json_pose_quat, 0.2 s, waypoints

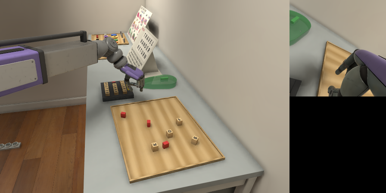R 756 231 911, 1 -1 -100, 78 -63 1, 14, tips 15 25 122, 15 71 123, 6 36 87, -9 31 78, -18 32 70. Base. Camera 329 -473 1385, 47 70 -53, 83 -55 1
{"arm": {"position": [0.756, 0.231, 0.911], "rotation": [0.006, 0.902, 0.431, 0.002], "gripper": 0.014, "thumb": [0.015, 0.025, 0.122], "index": [0.015, 0.071, 0.123], "middle": [0.006, 0.036, 0.087], "ring": [-0.009, 0.031, 0.078], "little": [-0.018, 0.032, 0.070]}, "base": [0.000, 0.000, 0.000]}

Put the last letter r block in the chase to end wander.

{"arm": {"position": [0.765, 0.162, 0.911], "rotation": [0.006, 0.925, 0.379, 0.001], "little": [-0.018, 0.032, 0.071]}}
